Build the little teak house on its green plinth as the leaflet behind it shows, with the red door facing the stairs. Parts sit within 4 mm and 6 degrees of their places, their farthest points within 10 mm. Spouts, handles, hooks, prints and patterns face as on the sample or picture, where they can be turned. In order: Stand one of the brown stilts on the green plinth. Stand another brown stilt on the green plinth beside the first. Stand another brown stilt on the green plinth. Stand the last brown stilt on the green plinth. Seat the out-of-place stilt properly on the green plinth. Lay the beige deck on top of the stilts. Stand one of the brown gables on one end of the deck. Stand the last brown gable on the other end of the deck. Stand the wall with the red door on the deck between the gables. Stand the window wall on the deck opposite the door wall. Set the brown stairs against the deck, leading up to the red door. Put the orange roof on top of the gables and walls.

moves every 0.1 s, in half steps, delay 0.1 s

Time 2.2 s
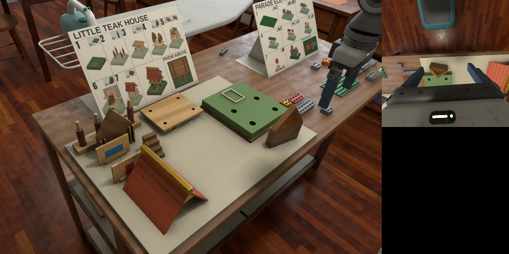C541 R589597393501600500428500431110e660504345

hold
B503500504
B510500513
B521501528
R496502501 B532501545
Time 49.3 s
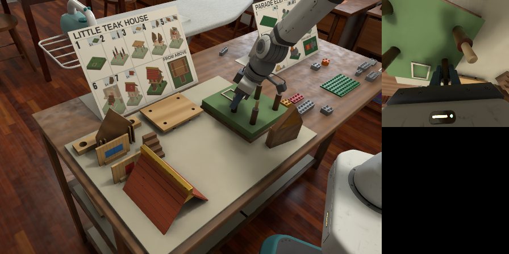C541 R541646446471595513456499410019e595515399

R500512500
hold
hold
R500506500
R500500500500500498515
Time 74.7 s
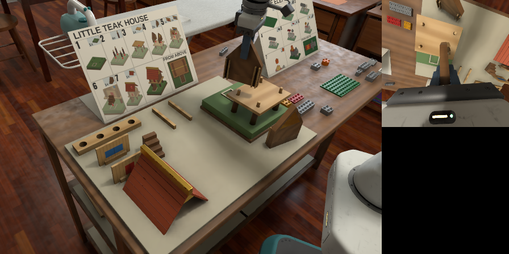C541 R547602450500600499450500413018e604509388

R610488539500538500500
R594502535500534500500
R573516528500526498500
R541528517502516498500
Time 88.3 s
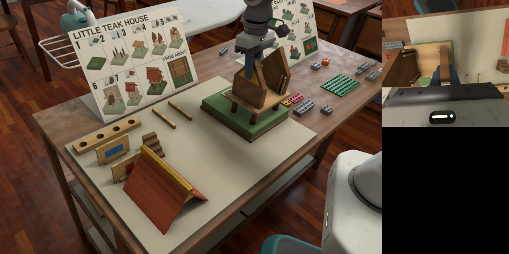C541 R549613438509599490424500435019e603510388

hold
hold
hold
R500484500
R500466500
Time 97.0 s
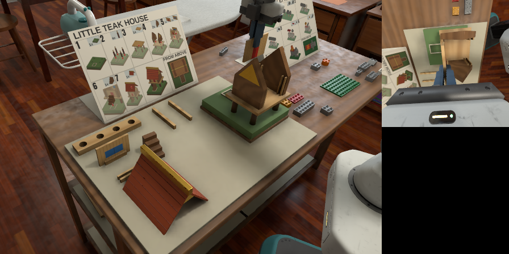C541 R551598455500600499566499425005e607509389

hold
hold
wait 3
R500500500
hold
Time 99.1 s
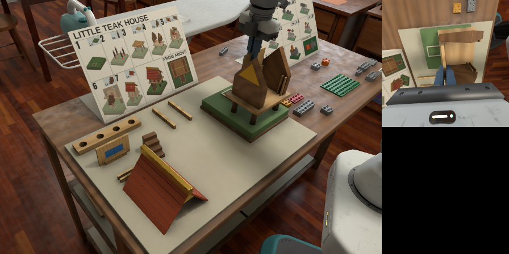C541 R551609455500600499566499425005e605510392

R500510498
R500522500
R500534500
R500540500
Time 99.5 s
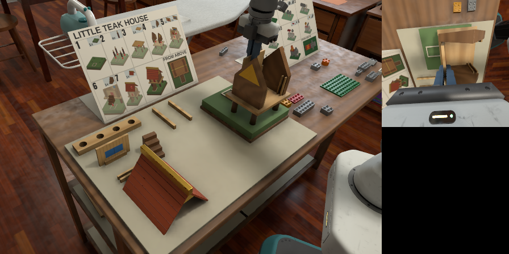C541 R551611455500600499566499425005e604510392

R500544500
R500542500
R500534500
R500528500
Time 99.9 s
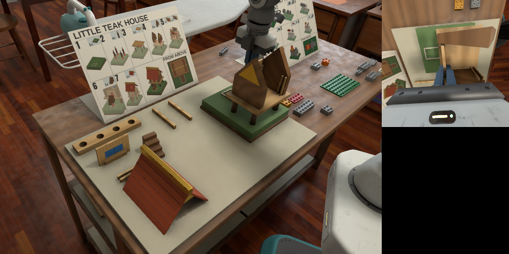C541 R551619455500600499566499425005e602512395

R500522500
R500516500
hold
hold
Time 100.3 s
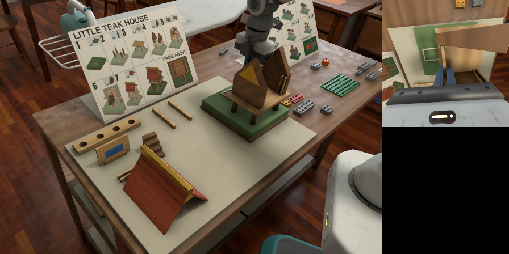C541 R551624455500600499566499425005e600513397

R500502500500500500515
hold
hold
hold
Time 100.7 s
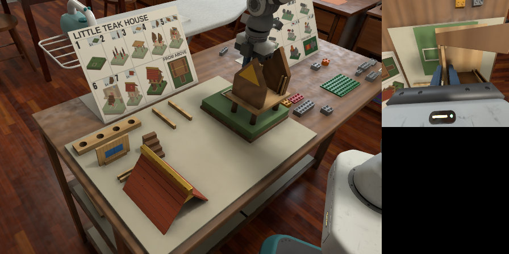C541 R551624455500600500566500425020e600513397

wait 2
R500486500
R500468500
R496444501
R486434500
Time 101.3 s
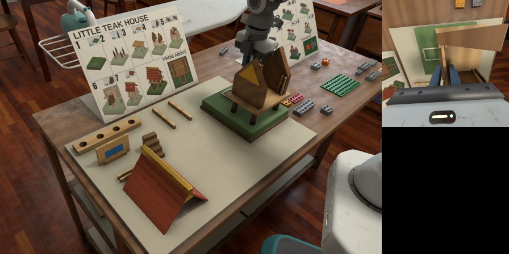C541 R551621455500600500566500425020e601512396

R462446501
R436472501500500500503
R409498500
R393514497
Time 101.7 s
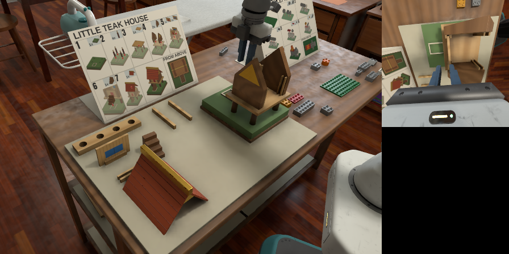C541 R546611455500600500566500425020e600512394

R387522487
R390524477
R394524464
R399524453
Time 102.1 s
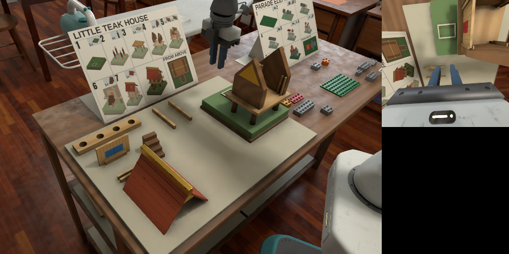C541 R522615453501600500566499425023e587518399

R403524443
R406524436
R412524429
R415524425
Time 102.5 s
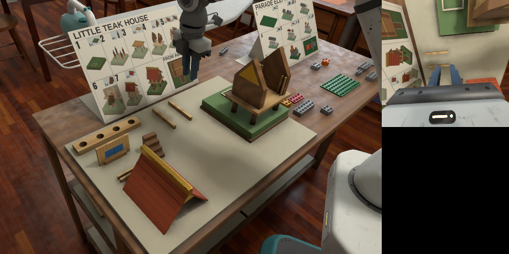C541 R504619444501600500566499425023e575525398

R418524420
R420522418
R422524418498502500500
R422522418
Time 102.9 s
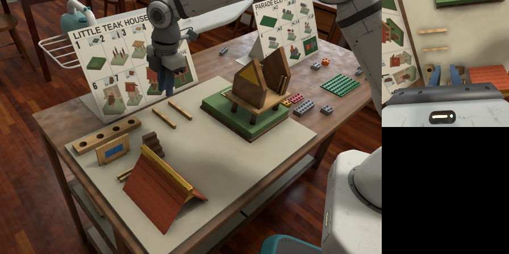C541 R487624429501600500566500425023e564531393

R422524418
R420522420
R419524422
R417526429
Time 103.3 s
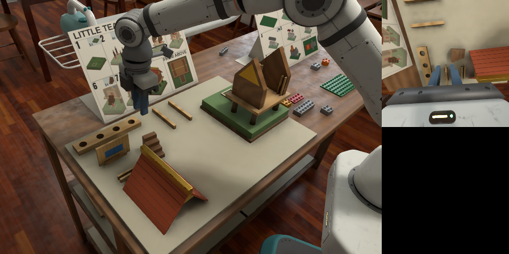C541 R469629411501600500566499425023e553539387

R427534441
R443540455
R468540474
R486534488
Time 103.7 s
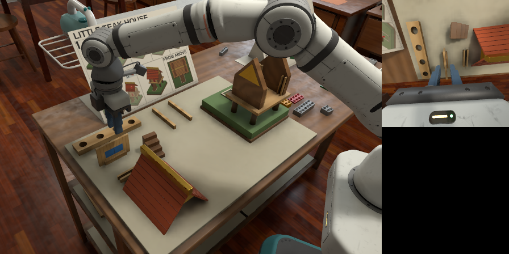C541 R455636399501600500566499425023e542552382

R496520499
R500508500
hold
hold
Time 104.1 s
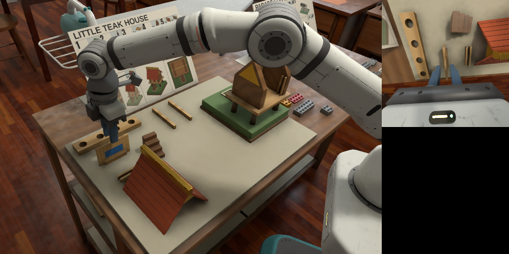C541 R453641397501600500566499425023e540555382

hold
hold
R500506500
R502516500
R502532500
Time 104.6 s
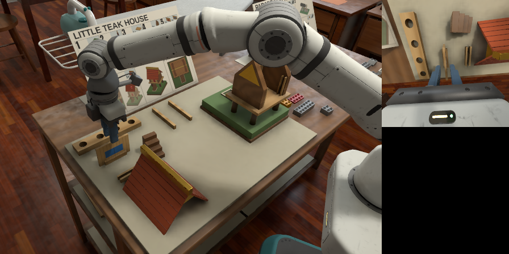C541 R453641397500600500566499425023e540555382

R500542500
R500540500500498500500
R500528500
R502514500
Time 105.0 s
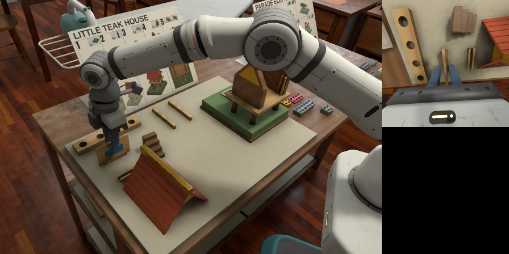C541 R453647397501600500566499425023e539558382

hold
hold
R500498500500500500477
hold
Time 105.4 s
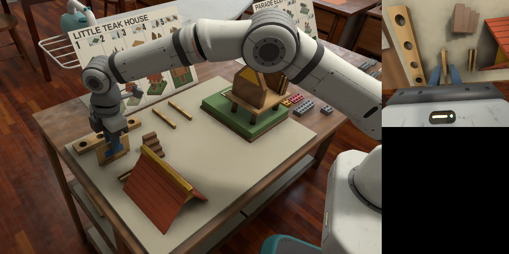C541 R453650397501600500566499425023e538559382

hold
hold
hold
hold
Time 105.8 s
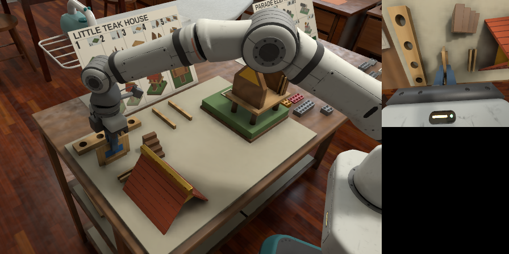C541 R453650397501600500566499425005e538559382

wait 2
R500484500
R502466500
R510442503
R525428505
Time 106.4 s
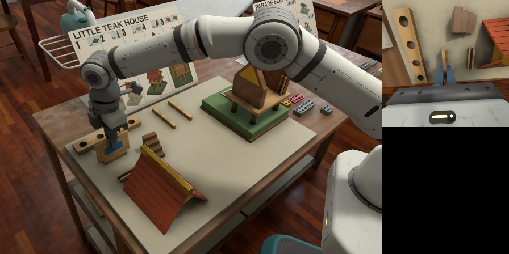C541 R453646397501600500566499425005e539557382

R548424514
R575432518
R594440521
R600444521
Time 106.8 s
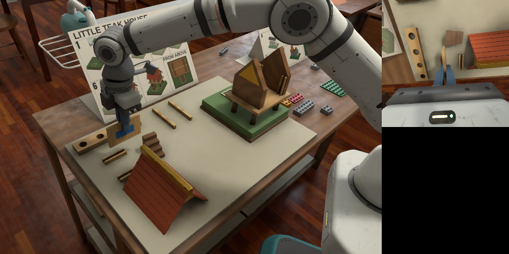C541 R464632400500600500566500425005e548544382

R603448518
R607450515
R609450513
R609450511
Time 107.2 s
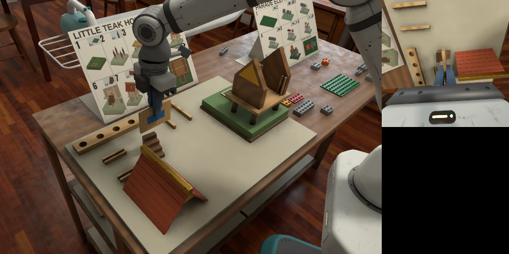C541 R482623403500600499566500425005e565527382

R609454511
R609456513
R611456515
R609456517
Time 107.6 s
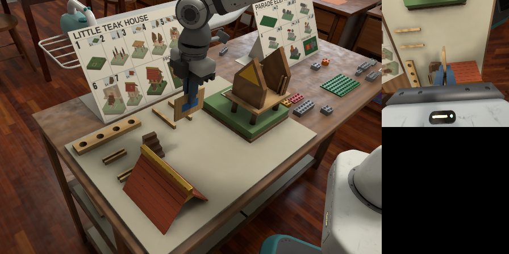C541 R507612406500600499566500425005e584515380

R610458521
R608460525
R608462534
R604464540
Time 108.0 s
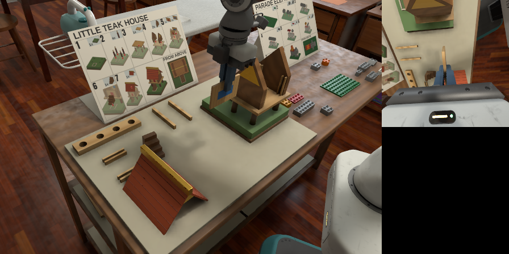C541 R529604410500600499566499425005e604507376

R600466549
R597468557
R590470568
R585472577
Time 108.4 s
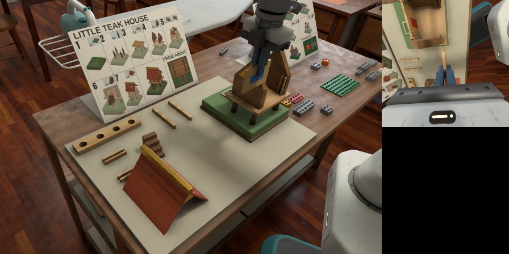C541 R549598420500600499566499425005e618505371

R576476584
R568484583
R554504569
R537524549
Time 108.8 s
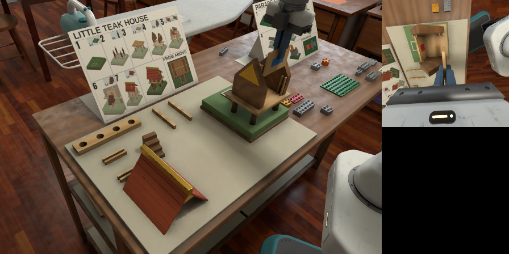C541 R563594433500600499566499425005e622504370

R518536528
R506536511
R500522502
hold
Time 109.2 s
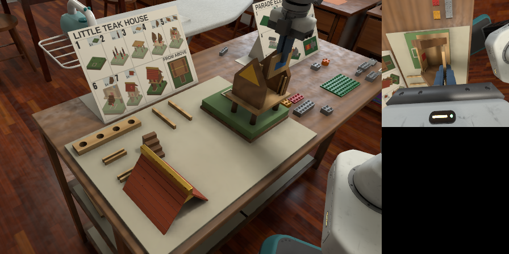C541 R568600440501600499566499425005e620505373

hold
hold
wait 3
R500506500
R500514500
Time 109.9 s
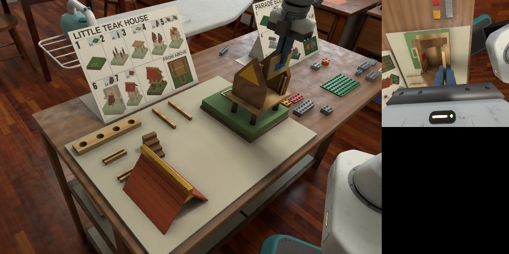C541 R568601440500600499566499425005e620505373

R500520500
R500520500
R500518500
R500516500
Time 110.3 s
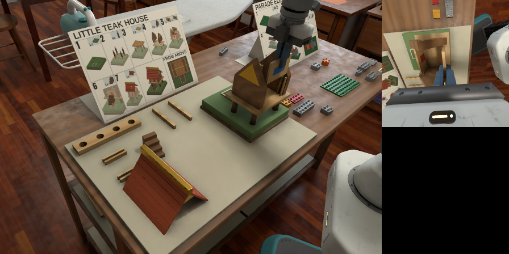C541 R568604440500600499566499425005e619505375

R500512500
R500510500
R500510500
R500512500
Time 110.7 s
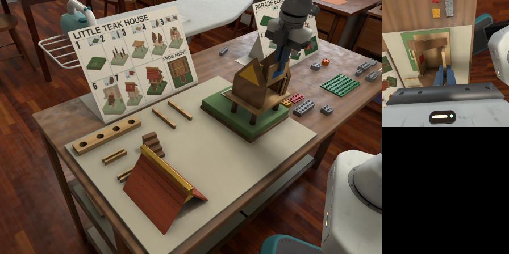C541 R568607440500600499566499425005e618505376

hold
hold
hold
R500510500
R500522500
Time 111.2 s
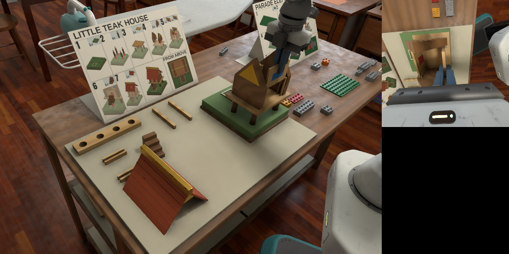C541 R568609440500600499566499425005e618505376

R500534500
R500540500
R500544500
R500542500
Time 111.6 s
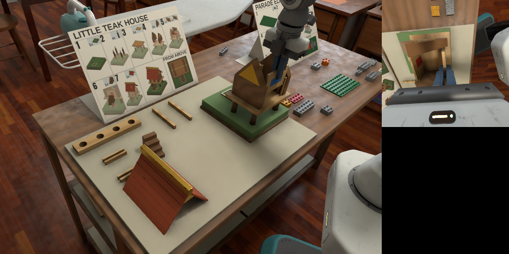C541 R568615440500600499566499425005e616506379

R500536500
R500528500
R500520500
R500514500
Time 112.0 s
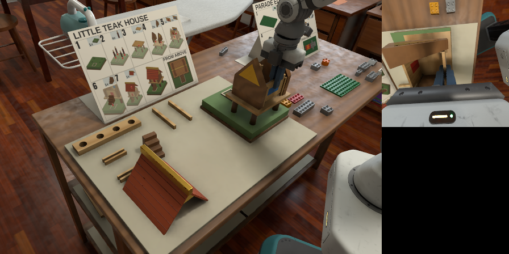C541 R568622440500600499566499425005e613507383

R500508500
hold
hold
R500502500500500500515
hold
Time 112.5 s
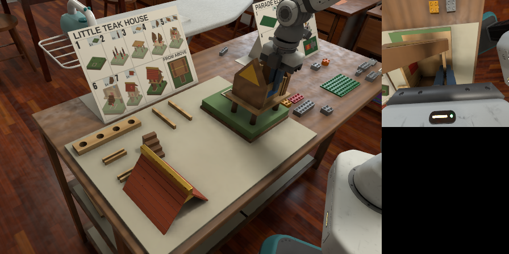C541 R568624440500600499566499425005e612507383

hold
hold
hold
hold
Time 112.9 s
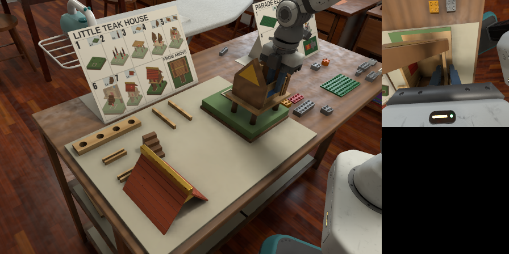C541 R568624440500600499566499425020e612507384

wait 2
R500484500
R500466500
R500440500
R500420500
